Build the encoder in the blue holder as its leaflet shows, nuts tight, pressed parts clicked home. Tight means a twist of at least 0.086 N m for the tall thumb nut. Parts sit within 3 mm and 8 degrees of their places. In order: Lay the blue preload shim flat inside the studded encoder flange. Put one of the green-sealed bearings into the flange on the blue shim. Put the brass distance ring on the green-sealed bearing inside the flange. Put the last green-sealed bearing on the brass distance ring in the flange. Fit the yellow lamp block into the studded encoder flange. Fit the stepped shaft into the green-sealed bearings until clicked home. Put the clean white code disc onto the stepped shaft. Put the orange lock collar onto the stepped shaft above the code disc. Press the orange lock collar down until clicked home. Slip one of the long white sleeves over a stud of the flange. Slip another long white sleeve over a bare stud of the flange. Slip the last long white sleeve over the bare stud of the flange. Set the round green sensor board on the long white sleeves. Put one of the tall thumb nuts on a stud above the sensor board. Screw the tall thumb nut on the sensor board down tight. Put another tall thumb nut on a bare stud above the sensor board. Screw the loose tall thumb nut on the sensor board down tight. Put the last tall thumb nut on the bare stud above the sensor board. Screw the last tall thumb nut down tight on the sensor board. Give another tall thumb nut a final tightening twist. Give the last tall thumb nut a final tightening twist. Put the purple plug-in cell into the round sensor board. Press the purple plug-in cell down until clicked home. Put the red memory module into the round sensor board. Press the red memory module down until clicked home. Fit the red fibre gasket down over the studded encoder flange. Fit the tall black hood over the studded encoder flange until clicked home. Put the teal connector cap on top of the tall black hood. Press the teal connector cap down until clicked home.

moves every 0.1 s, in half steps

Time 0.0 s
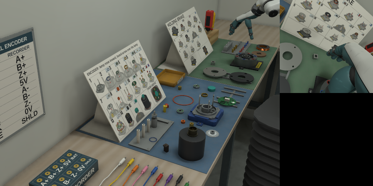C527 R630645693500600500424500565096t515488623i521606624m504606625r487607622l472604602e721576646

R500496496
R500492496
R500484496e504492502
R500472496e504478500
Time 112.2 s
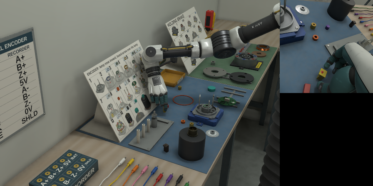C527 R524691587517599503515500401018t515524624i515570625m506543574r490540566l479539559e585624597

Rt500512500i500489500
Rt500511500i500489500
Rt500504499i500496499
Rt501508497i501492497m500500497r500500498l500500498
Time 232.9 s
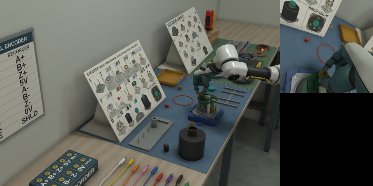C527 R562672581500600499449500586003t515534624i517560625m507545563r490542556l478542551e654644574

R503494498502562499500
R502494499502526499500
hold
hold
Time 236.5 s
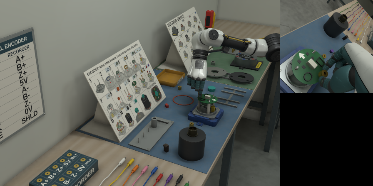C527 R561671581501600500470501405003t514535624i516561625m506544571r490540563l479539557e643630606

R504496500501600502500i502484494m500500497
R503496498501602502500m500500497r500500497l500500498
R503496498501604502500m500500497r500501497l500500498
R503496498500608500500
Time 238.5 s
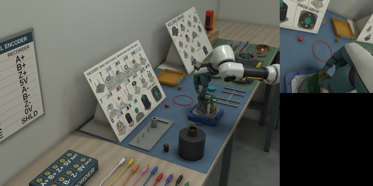C527 R562671581500600500456500590007t514532625i516562625m507545563r490544556l478542551e650641571

R504490500500408500500
R503494501500396500500i500501500
R502496499498390501500t500498500m500499504r500498504l501498502
R502498499498388501500r500499503l500499503
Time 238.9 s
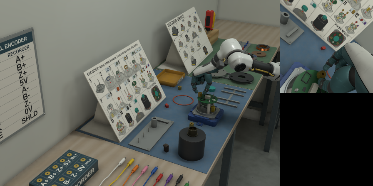C527 R562670581501600500405500530010t515530624i516564625m507544565r490542558l478541552e659647585

R502498499498388501500i499501500m500499508r500498507l501498505
R502496499500390500500m500500505r500499504l500499504
R503496498500390500500m500500504r500500504
R503496498497394499500m500500502r500500502l500500502
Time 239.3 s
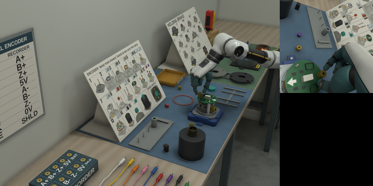C527 R562670581500600502412501453011t514529624i515565625m507544571r490541563l478540557e659644605

R501496497497396499500m500500502r500500502
R499496498497398499500m500500502l501500502
R502498499499400498500m499500502r500500502
R502498499499398498500m499500502r500499501
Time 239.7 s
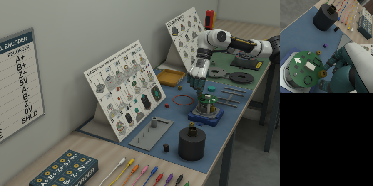C527 R562670581500600501465501406010t514529624i515565625m506543573r490541565l479540559e648634609

R501500497499404498500r500499501
R501502497498418501500m500500501
R503500498498436501500
R506498499500464500500
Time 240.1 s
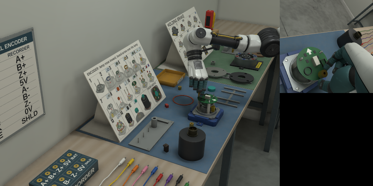C527 R561671581500600499518499402010t514529624i515565625m506543574r490540566l479540559e633621597

hold
hold
hold
Rt500504500i500497500
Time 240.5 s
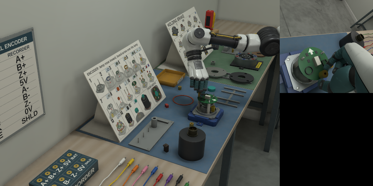C527 R562671581500600500520500402010t514529624i515565625m506543574r490540566l479540559e632620596

R502496499500502500500t500505500i500496500
R502494496500504500500t500505500
R503494498500508500500t500504500
R504496500500520500500t501506498i501495498m500500499
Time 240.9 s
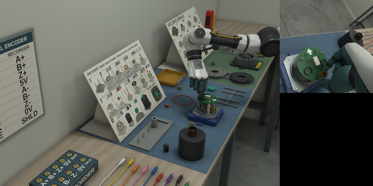C527 R561671581500600500516500401005t515533625i515562625m506543574r490540566l479540559e632620596

R504496500501536502500t502512496i502489497m500500497r500500497l500500498
R504496500501560502500
R504496500500580500500t501511497i501489497m500500497r500500497l501500497
R504496500500594500500t501512496i501488496m500500497r500500497
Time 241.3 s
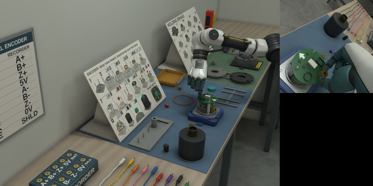C527 R561671581501600501470501405003t514535624i515561625m506543571r490540563l479540556e643630606

R504496500500600500500t502514495i502486495m500500497l501501498
R503496498499602503500t503515495i503484494m500500497r500500497l500500498
R503496498499604503500m500500497l500500498
R502496499501608502500m500500497r500500497l500500498
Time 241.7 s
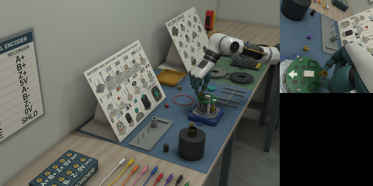C527 R562671581500600500413500450002t514535624i516561625m506544567r491540559l479540554e657641609

R502496499502610499500m500500497l500501498
R503496498503610501500
R503496498503618501500m500501498r499501498l500501498
R502496499503622501500
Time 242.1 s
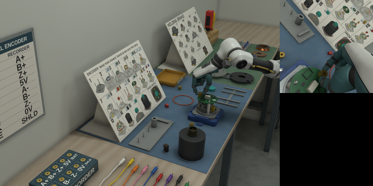C527 R562671581500600499402500518003t514535624i516561625m506544564r490540557l479541552e661648591

R502496499502622499500
R503496498502620499500t504516495m500501499r500502499
R502496499503608498500
R502494499503588498500t503514496i501488496
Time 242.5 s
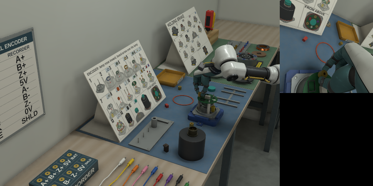C527 R562671581500600499454501589004t515534624i516560625m506545563r490542556l478541551e653643573

R503494498503548501500t503512496i501490497
Rt503514495i501488496
R504494500500502500500t503513496i501490497
Rt502507498i501495498
